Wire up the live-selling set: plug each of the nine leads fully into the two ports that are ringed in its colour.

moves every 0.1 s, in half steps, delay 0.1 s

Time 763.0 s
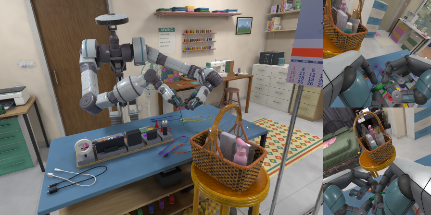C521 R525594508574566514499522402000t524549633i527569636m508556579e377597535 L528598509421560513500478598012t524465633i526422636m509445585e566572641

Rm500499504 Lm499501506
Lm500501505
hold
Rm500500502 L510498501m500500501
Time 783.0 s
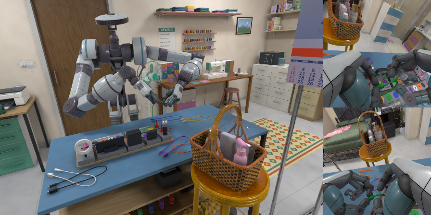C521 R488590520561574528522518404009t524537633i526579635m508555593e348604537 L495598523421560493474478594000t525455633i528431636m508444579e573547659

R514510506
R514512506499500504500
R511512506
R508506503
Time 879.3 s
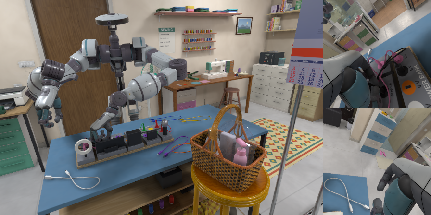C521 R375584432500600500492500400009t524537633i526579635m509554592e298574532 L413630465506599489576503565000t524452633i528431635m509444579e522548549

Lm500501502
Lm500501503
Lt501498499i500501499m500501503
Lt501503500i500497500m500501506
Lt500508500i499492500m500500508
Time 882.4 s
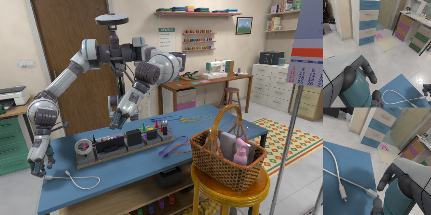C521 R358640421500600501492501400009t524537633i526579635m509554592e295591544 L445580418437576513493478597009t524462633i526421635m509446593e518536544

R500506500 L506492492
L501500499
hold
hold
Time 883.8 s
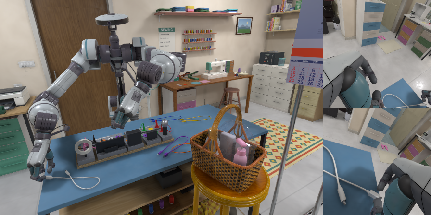C521 R358643419500600500491500400009t524537633i526579635m509554592e298592543 L446578417434575510489478597009t524462633i526421635m509446593e519536545

R500512497
R501512499
R500512500
R500512500
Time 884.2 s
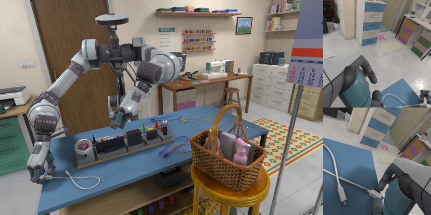C521 R358645418501600500491500400009t524537633i526579635m509554592e299593543 L446578417434575510489478597009t524462633i526421635m509446593e519536545

R499512499e500498500
R499512499e499498499
R500500500e500502500
hold
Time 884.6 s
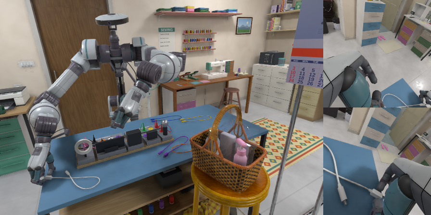C521 R358647418501600500491500400009t524537633i526578634m509554592e299592543 L446578417434575510489478597009t524462633i526421635m509446593e519536545

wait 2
Ri500501501
hold
Rt500501500i500499501
Rt500505500i500495500
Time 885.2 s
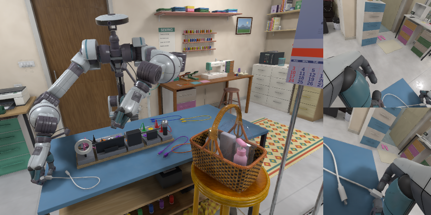C521 R358646418501600500491500400009t524537633i526579635m509554592e299593543 L446578417434575510489478597009t524462633i526421635m509446593e519536545

hold
Ri501495500
Rt500503500i500495500
hold
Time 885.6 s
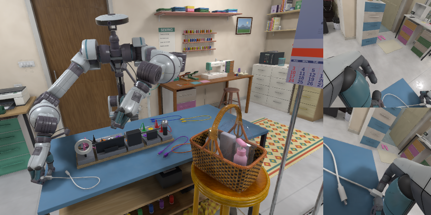C521 R358646418501600500491500400002t524542634i527573635m509554592e299593543 L446578417434575510489478597009t524462633i526421635m509446593e519536545

Rt500503499i500495500
Rt500500499i500499499
R500502500t501502498i501498498m500500497
Rm500499496
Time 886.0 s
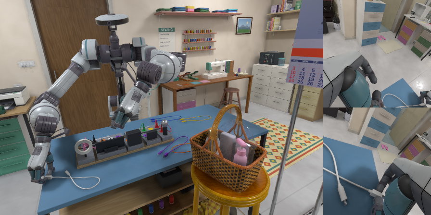C521 R358646418501600500491500400000t524542633i527571635m509554592e299593543 L446578417434575510489478597009t524462633i526421635m509446593e519536545

R500502500t501504499i501497499
R500502500m500500496
R500504500m500500496
Ri500497499m500500496
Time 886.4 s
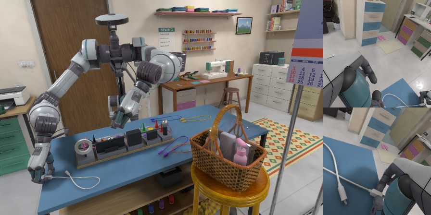C521 R358647418501600500491500400000t524543633i528571635m509554587e299593543 L446578417434575510489478597009t524462633i526421635m509446593e519536545

Rm500500496
hold
hold
Rm500501498
hold
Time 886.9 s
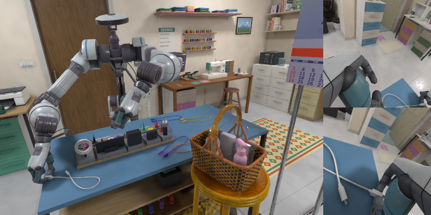C521 R358647418501600500491500400000t524543633i527571635m509555582e299593543 L446578417434575510489478597009t524462633i526421635m509446593e519536545

hold
hold
R499502501
hold
hold
R500504500
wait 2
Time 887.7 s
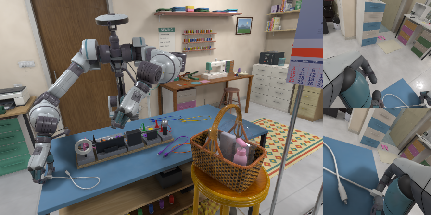C521 R358647418501600500491500400000t524543633i527571635m509555581e299593543 L446578417434575510489478597009t524462633i526421635m509446593e519536545

hold
R500486500t501505498i501495498 L497502500503498500500
R501462499i501494498m500500499 L494502500506494497500
R511428497500500497500t501506498m500501498 L492504500508490497500
R524406499501500490500 L490504501511488494500
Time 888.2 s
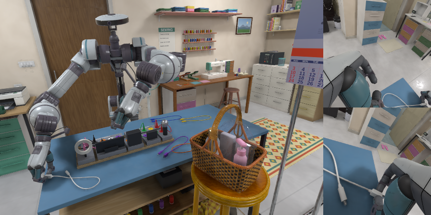C521 R358644418500600500491500400000t524543633i527570635m509555581e298592543 L446579417435575510487476596009t524462633i526421635m509446593e519536544

R535390501506498477500i501494497 L487508504516484496500
R544382499509496466500e499470479 L486506503516482496500
R550378496509496460500e504470476 L486508503518482496500
R557386497510496459500e516476476 L486510503518482496500
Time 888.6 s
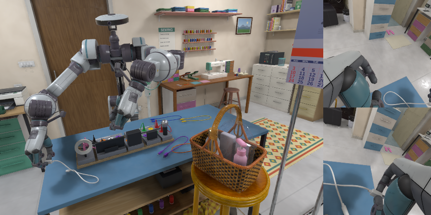C521 R365622418514599502493503400000t524544633i527570635m509556579e298588540 L444579417435575510477468592009t524462633i526421635m509446593e516532543

R576406497511496458500e534490475 L486508500517482497500
R596432497511496458500e548502475 L487510501518482499500
R616466497511496458500 L487512501518482499500
R624486495510496459500 L484514501517482500500
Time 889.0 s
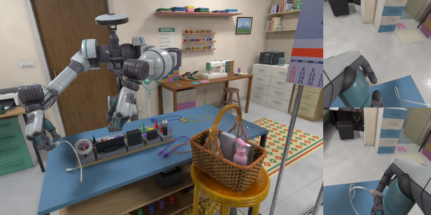C521 R381603418541590510498512401000t524544633i527570635m509556579e304585535 L441581418435575512465457583009t524462633i526421635m509446593e512529540

R627496495510496459500 L480516503513488501500
R626498496510496459500 L473522504508492500500
R615496499509498463500 L470526504
R598496499507498467500 L472524503
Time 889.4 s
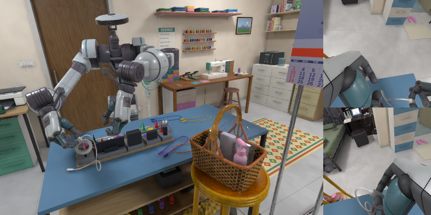C521 R408600417564574518505519402000t524544633i527570635m509556579e320590531 L437585418433573513458449575009t524462633i526421635m509446593e507529538

R566498499504498476500 L482520504
R544500499503500486500 L489512503
R520498500501500493500 L494504500
L497502500
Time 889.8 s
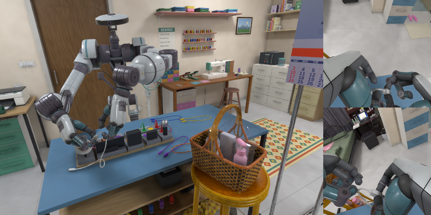C521 R424599417576561522510522403000t524544633i527570635m509556579e330593531 L433589419434574513457449575009t524462633i526421635m509446593e506531537

hold
hold
hold
hold
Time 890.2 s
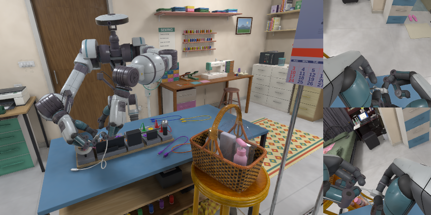C521 R425599417577560522511522403000t524544633i527570635m509556579e331594531 L432589419434574512457449575009t524462633i526421635m509446593e505531537

hold
hold
hold
hold
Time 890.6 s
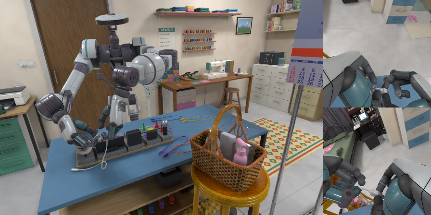C521 R425599417577560522511522403000t524544633i527570635m509556579e331594531 L432589419434574512457449575009t524462633i526421635m509446593e505531537

hold
L494504500501494496500e494486497
L490508501501488490500
L483510503501488490500
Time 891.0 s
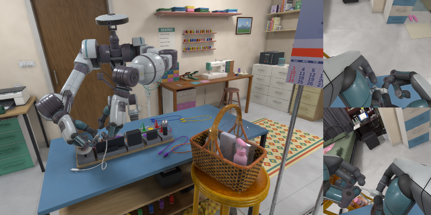C521 R425599417576560522511522403000t524544633i527570635m509556579e331594531 L432589418434574512456449574009t524462633i526421635m509446593e505530537

L484514501501490490500
L486514500
L490512499
hold
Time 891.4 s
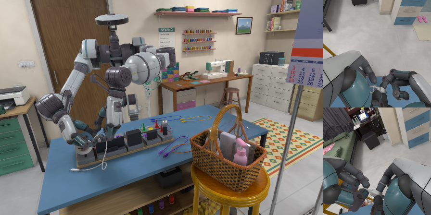C521 R425599417577560522511522403000t524544633i527570635m509556579e331594531 L429592419438578508448451570009t524462633i526421635m509446593e502528536

hold
L499498501
hold
Lm499499500
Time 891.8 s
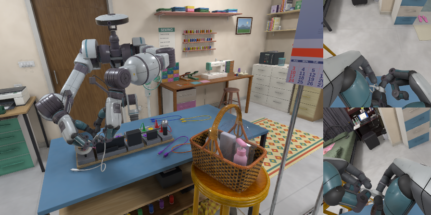C521 R425599417576560522511522403000t524544633i527570635m509556579e331594531 L429593419438578508448451570009t524462633i526421635m509446593e502528535

hold
hold
Lt500498500i500502500
Lt500495500i500505500
L500500500
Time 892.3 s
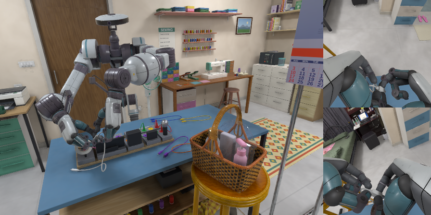C521 R425599417577560522511522403000t524544633i527570635m509556579e331594531 L429593419438578508448451570009t524462633i526421635m508445593e502528535

Li501505500
Lt500498500i501505500
Lt500498500i501505500
Lt500497500i500505500
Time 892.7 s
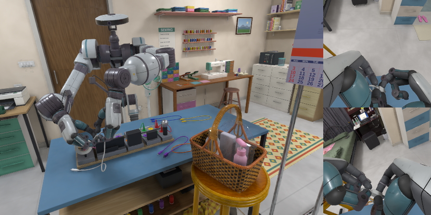C521 R425599417577560522511522403000t524544633i527570635m509556579e331594531 L429593419438578508448451570001t524457633i527427635m508445593e502528535

Lt500496500i500505500
Lt500496500i499500500
Lt500496500i500499500
Lt500495500
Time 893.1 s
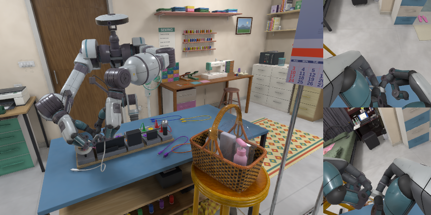C521 R425599417577560522511522403000t524544633i527570635m509556579e331594531 L429593419438578508448451570000t524454634i527431636m508445593e502528535

hold
Lt500495499
Lt500499499i500503499
Lt501497498i501505498m501501498
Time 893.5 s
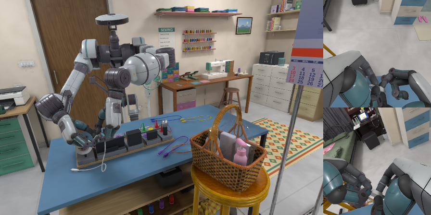C521 R425599417577560522511522403000t524544633i527570635m509556579e331594531 L429593419438578508448451570000t524451634i527429636m508445593e502528535

Lm501501496
Lt501496498i501505498
Lt501495497i501505497m500500496
Li501506497m500500496
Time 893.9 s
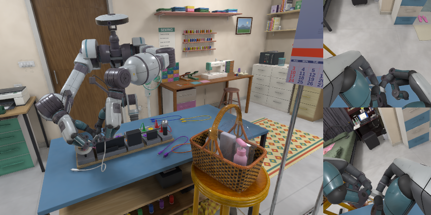C521 R425599417577560522511522403000t524544633i527570635m509556579e331594531 L429593419438578508448451570000t524451634i527430636m509446590e502528535

Lt501494497m500500496
Li501507497m500500496
Lm500500496
Lm500500496
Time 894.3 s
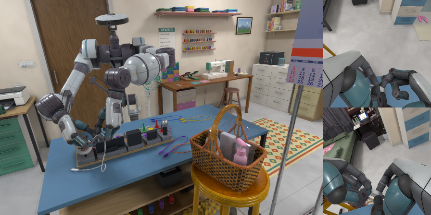C521 R425599417577560522511522403000t524544633i527570635m509556579e331594531 L429593419438578508448451570000t524451634i527430636m509446585e502528535

Lm500500496
Lm500499497
hold
hold
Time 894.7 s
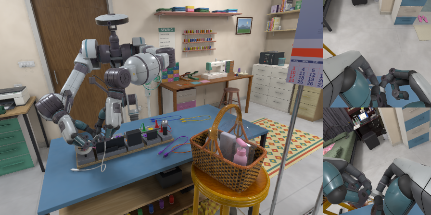C521 R425599417577560522511522403000t524544633i527570635m509556579e331594531 L429593419438578508448451570000t524451634i527430636m509445579e502528535

Rt501503499i501495497
Rt500501499i500499499
Rt500499500i500501500
Lt501495497i501505497m500499499
Rt500499500i500501500 Lt500497498i500503498m500500501
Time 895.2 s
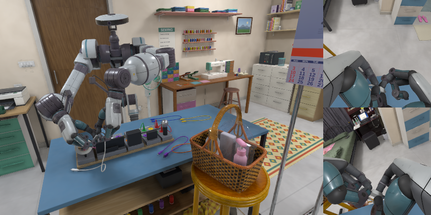C521 R425599417577560522511522403000t524543633i527571635m509556579e331594531 L429593419438578508448451570000t524451634i527430636m509445579e502528535

Rt500499500i500501500 Lm500500502
Rt500496500i499504500 Lm500501503
Rt500493500i499507500m500499504
Rm500498509
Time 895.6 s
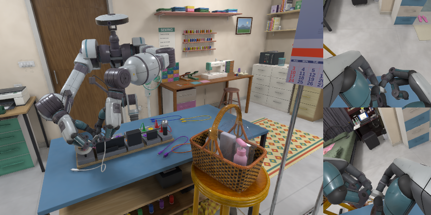C521 R425599417577560522511522403003t524541633i527573635m509556579e331594531 L429593419438578508448451570000t524451633i527430636m509445581e502528535

Rt500498500m500498509
Rt501501500m500500507
Rt500502500m500500505
R496500499t500501500 L497498500
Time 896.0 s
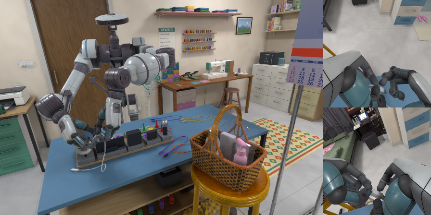C521 R425599417577560522511522403009t524536633i526579635m509554589e331594531 L429593419438578508448451570000t524451633i527430636m509445582e502528535

R482498496m499500503 L484488504
R462498496 L466474508
R435496506e452500514 L441454514
R414498521499500504500 L419440518m500500501
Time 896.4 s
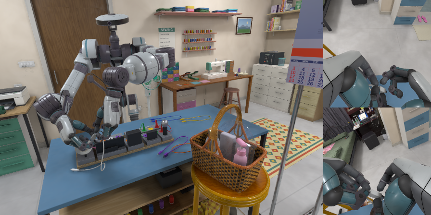C521 R422598417576561522511522403009t524537633i526579635m508554593e329593531 L426590419438578508448451570000t524451633i527430636m509445582e501527535

R398496539494496520500 L402426524e460452486
R397496552490492533500 L395420525e452446486
R397494558489490540500 L394416527e446446486
R399500561487490541500 L394418527e441454486
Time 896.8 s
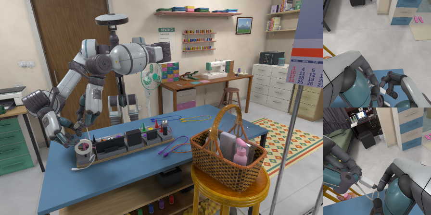C521 R402598423568570521510519402009t524537633i526579636m508554593e313593536 L407576423438578508448452570000t524451633i527430636m509445583e494518532

R399500561486490542500 L395418525e438456486
R401498559486490542500 L397414524e434450490
R399500561486490542500 L405402521e434446493
R398498562486490542500 L422388518i501504498e438442497
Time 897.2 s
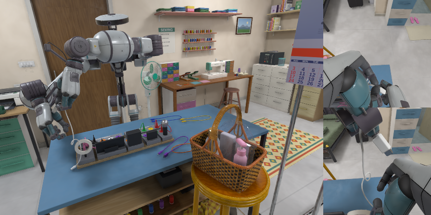C521 R381599435544588516511512401009t524537633i526579636m508554593e294588543 L386560428438578508448451570000t524451633i527430636m509445583e482509530

R399500563484488541500 L449380514e449440503
R402500561484490541500 L472374506m500500499e458436508
R414500552486492537500 L490380501t501496498
R429504545490492530500 L499404501i501505498m500500498
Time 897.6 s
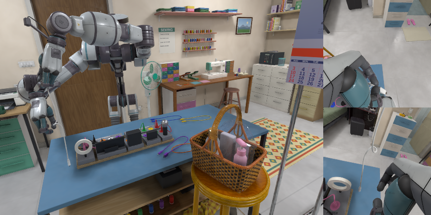C521 R359599447517598506515504401009t524537633i526579636m508554593e275581553 L374536431438578508448452570000t524451633i527430635m509445582e471496530

R449502531491494520500 L501432499m500499498
R467500518496496513500 L500456497t500497499i500503499
R486502508499498507500 L499482499t500497498m500500501
L501492499
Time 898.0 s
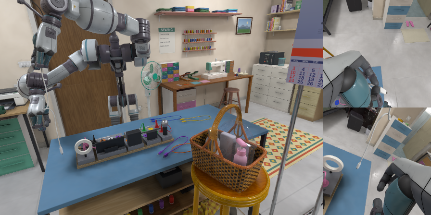C521 R347599454501600500518500402009t524537633i526579636m508554593e265577561 L374520431438578508448451570000t524451634i527430636m509444580e466490532

hold
Lm500500501
hold
hold
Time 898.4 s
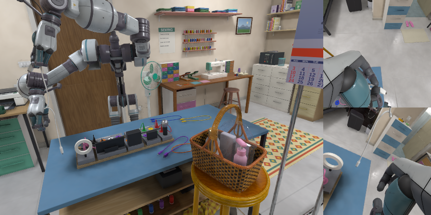C521 R346599454500600500519500402009t524537633i526579636m508554593e265576561 L374519431438578508448451570000t524451633i527430636m509445582e466489532

Li501504498
hold
hold
Lt500496498m500500499
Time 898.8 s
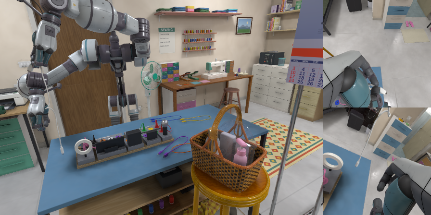C521 R346599454500600500519500402009t524537633i526579636m508554593e265576561 L374519431438578508448451570000t524451633i527430636m509445582e466489532

hold
hold
Li500503499
Lm500500501
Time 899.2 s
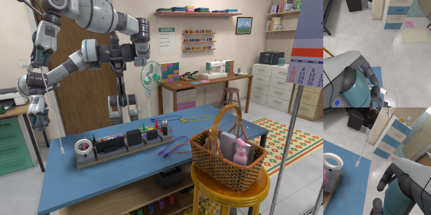C521 R346599454500600500519500402009t524537633i526579636m508554593e265576561 L374519431438578508448451570000t524451633i527430636m509445581e466489532

hold
hold
hold
hold
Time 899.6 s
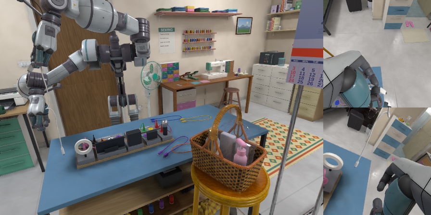C521 R346599454500600500519500402009t524537633i526579636m508554593e265576561 L374519431438578508448451570000t524451633i527430636m509445582e466489532

hold
hold
hold
hold
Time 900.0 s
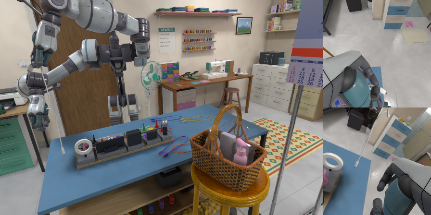C521 R346599454500600500519500402009t524537633i526579636m508554593e265576561 L374519431438578508448451570000t524451633i527430636m509445582e466489532

hold
hold
hold
hold
